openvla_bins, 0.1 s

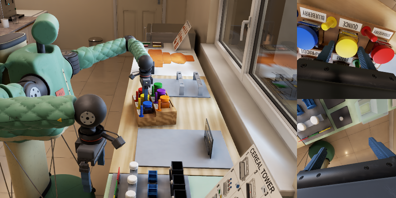R -157 219 861, -2 90 43, -17 42 -89, 110. L -22 -21 1781, -2 90 43, -17 -43 89, 62. Base. Camera 860, 2 -90 -43

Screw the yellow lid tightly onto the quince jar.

128 128 128 128 128 128 255 128 128 128 129 95 111 143 128 128 128
